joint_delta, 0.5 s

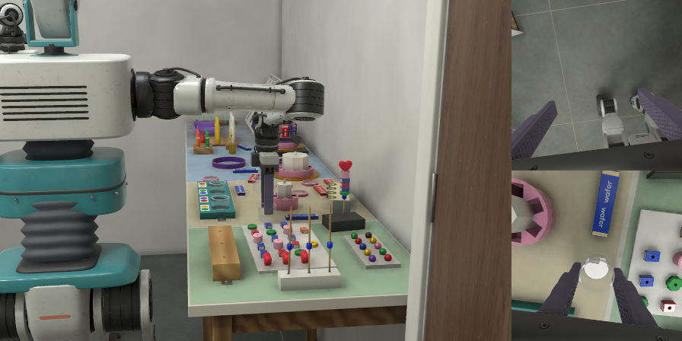R joints 99 99 -116 110 -98 75 -77, 303 -508 40, -1 0 -100, -100 1 1, 50. L joints 120 41 -95 105 -64 99 -115, 406 172 312, 0 0 -100, 0 -100 0, 128. Torso joints 371. Base. Camera -1308 -262 556, 96 -13 -24, -13 -99 0

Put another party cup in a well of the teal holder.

R524496582520534602515497 L499500500499500500499500 B500500500
